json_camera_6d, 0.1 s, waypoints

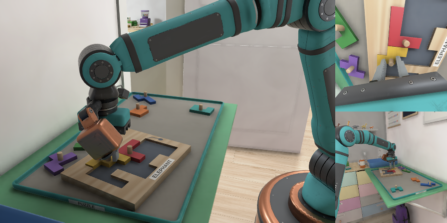R -147 107 696, 0 91 41, 98 7 -16, 27. Camera 416, 0 -92 -40
{"arm": {"position": [-0.147, 0.107, 0.696], "rotation": [0.180, -0.400, 0.899, 0.984, 0.075, -0.164], "gripper": 0.027}}

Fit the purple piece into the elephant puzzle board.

{"arm": {"position": [-0.147, 0.099, 0.693], "rotation": [0.180, -0.387, 0.904, 0.984, 0.079, -0.162], "gripper": 0.027}}
